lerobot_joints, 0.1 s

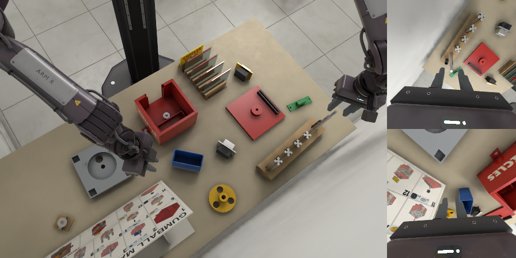R joints 79 17 -103 64 -51 5 69, 595 -11 917, 13 34 -93, -93 36 0, 19. L joints 109 47 -137 51 -72 30 63, 559 522 1052, 0 0 -100, -50 -86 0, 34. Torso joints 838. Base. Camera 816 9 1783, -34 13 -93, 18 98 7
{"right_j1.pos": 79.0, "right_j2.pos": 16.9, "right_j3.pos": -102.8, "right_j4.pos": 64.1, "right_j5.pos": -51.2, "right_j6.pos": 4.9, "right_j7.pos": 69.4, "right_grip.pos": 17, "left_j1.pos": 109.2, "left_j2.pos": 47.3, "left_j3.pos": -136.8, "left_j4.pos": 51.1, "left_j5.pos": -71.9, "left_j6.pos": 29.9, "left_j7.pos": 63.0, "left_grip.pos": 31, "t1.pos": 838.0, "forward.pos": 0.0, "left.pos": 0.0, "turn_left.pos": 0.0}

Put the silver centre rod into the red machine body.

{"right_j1.pos": 79.0, "right_j2.pos": 16.9, "right_j3.pos": -102.8, "right_j4.pos": 64.0, "right_j5.pos": -51.2, "right_j6.pos": 4.9, "right_j7.pos": 69.4, "right_grip.pos": 17, "left_j1.pos": 103.3, "left_j2.pos": 47.6, "left_j3.pos": -132.4, "left_j4.pos": 49.2, "left_j5.pos": -70.0, "left_j6.pos": 27.6, "left_j7.pos": 62.9, "left_grip.pos": 31, "t1.pos": 837.5, "forward.pos": 0.0, "left.pos": -0.2, "turn_left.pos": 0.0}
